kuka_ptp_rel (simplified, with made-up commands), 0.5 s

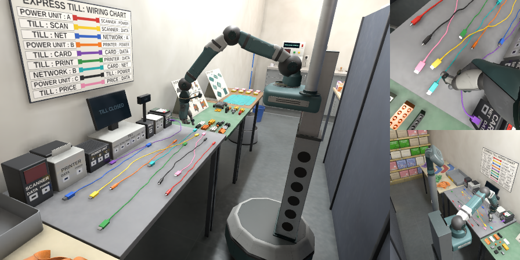R joints -19 61 84 35 -69, 565 147 863, -2 -60 -80, 3 80 -60, 0, tips 54 55 112, 21 45 119, 5 36 70. Torso joints 752. Base. Camera -40 1382 1343, 38 -85 -36, -90 -43 5

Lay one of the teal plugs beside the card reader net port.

PTP_REL {A1 2.72, A2 2.01, A3 2.26, A4 -4.28, A5 -2.72}
SET_thumb({thumb_x 0.0, thumb_y -2.1, thumb_z 1.0})
